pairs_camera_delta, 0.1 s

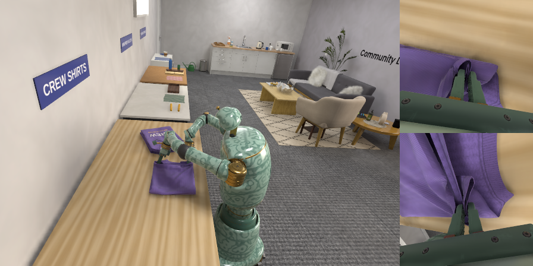R -83 214 1644, -5 99 9, -10 -9 99, 9. L -289 208 1610, -41 88 22, -10 -28 95, 9. Base. Camera 1781, 9 -88 -46

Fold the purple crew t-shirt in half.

R: position x=-1 y=-1 z=+4 rotation rx=+0.1 ry=+0.1 rz=-0.1 grip=+9 | L: position x=+0 y=-1 z=+3 rotation rx=+0.6 ry=+0.2 rz=+0.3 grip=+7 | base forward=+0 left=+0 turn_left=+0.0
